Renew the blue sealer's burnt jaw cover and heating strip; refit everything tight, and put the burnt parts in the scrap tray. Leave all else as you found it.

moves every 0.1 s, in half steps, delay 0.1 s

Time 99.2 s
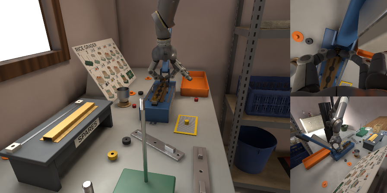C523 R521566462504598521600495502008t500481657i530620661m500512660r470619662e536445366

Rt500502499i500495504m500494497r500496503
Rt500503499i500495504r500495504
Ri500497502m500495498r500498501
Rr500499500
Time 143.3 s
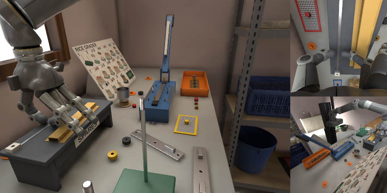C523 R432561355500600500596500472012t500481658i530624657m500516660r470624657e522471322

R495500503
R493500503
R496504501
R500508500
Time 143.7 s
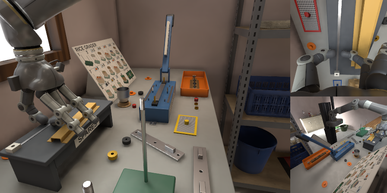C523 R431561355500600500596500472012t500481658i530624657m500516660r470624657e522472323

hold
hold
Rt500505500m500496500
hold
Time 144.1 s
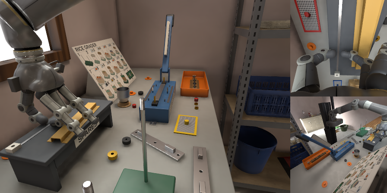C523 R431562355500600500596500472010t500482657i530624657m500516660r470624657e522472323

Rm500496500
Rt500504501m500496501
Rm500496501
Rt500503501m500496501
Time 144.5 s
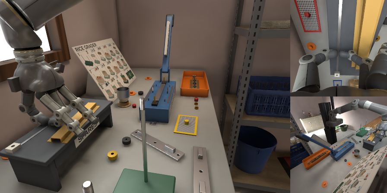C523 R431562355500600500596500472000t500487658i530624657m500510660r470624657e522472323

Rt500504500m500496500
Rt500501499m500497498
Rt500503497i500497503m500493495r500495504
Rt500505496i500493506m500489493r500493506
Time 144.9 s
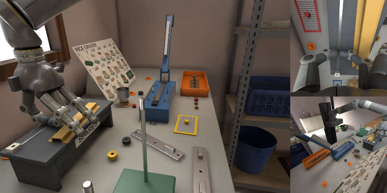C523 R431562356500600500596500472000t500488658i530624658m500510660r470623658e522472323

Ri500491508m500488493r500493506
Rt500506496i500492506r500492506
Ri500492506r500492506
Ri500493505r500492506
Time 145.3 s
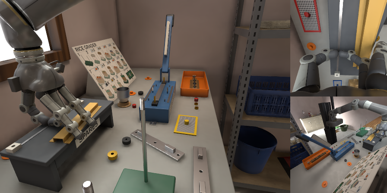C523 R431562355500600500596500472000t500488658i530613667m500510660r470615665e522472323

Rr500492505
Rr500492505
hold
R498500502r500492505
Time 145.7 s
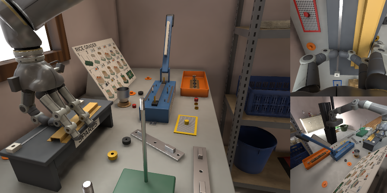C523 R431562355501600500596499472000t500487658i530609670m500510660r470608670e522472324

R498494500
R500484502
R504478503502498502500
R514474512
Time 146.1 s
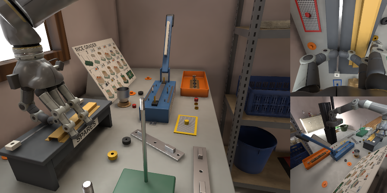C523 R431559356500600500596500473000t500487658i530606671m500510660r470602674e522470323

R529474525e512466486
R548478544e516456486
R564482556e520448491
R573484566e523444497
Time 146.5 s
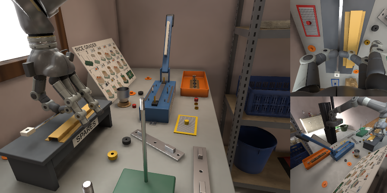C523 R441554365499600500596501473000t500487658i530606672m500510660r470601674e526460320

R578488570500498498500e522448503
R580492573500498498500e519456509
R582496573
R582496571
